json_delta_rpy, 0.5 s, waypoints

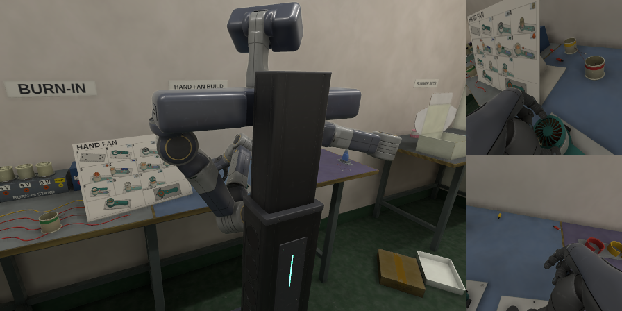R 402 -323 135, 10 42 -90, 97 -25 -1, 47, tips 15 4 125, 15 89 126, 6 44 74, -10 40 66, -22 39 59. L 391 -15 83, 30 -12 -95, -49 -87 -5, 32, tips 15 -13 124, 16 -76 125, 6 -45 63, -10 -43 56, -22 -42 51. Base. Camera -551 326 533, 86 -39 -32, -41 -91 1

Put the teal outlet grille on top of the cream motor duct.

{"right": {"position": {"x": 0.3, "y": -0.1, "z": -0.3}, "rotation": {"roll": -0.1, "pitch": 0.0, "yaw": 0.0}, "thumb": {"thumb_x": 0.0, "thumb_y": -0.4, "thumb_z": 0.0}, "index": {"index_x": 0.0, "index_y": 0.2, "index_z": 0.0}, "middle": {"middle_x": 0.0, "middle_y": 0.1, "middle_z": -0.3}, "ring": {"ring_x": 0.0, "ring_y": 0.1, "ring_z": 0.1}, "little": {"little_x": 0.2, "little_y": 0.0, "little_z": 0.1}}, "left": {"position": {"x": -3.2, "y": 1.3, "z": -4.7}, "rotation": {"roll": -2.8, "pitch": -3.9, "yaw": 0.1}, "grip": 0.18, "thumb": {"thumb_x": 0.1, "thumb_y": -9.4, "thumb_z": -0.8}, "index": {"index_x": 0.8, "index_y": 10.8, "index_z": -1.8}, "middle": {"middle_x": 0.0, "middle_y": 0.0, "middle_z": -0.1}, "ring": {"ring_x": -0.3, "ring_y": 0.6, "ring_z": 0.1}, "little": {"little_x": 0.4, "little_y": 0.0, "little_z": 0.1}}, "base": {"forward": 0.0, "left": -0.1, "turn_left": 0.0}}
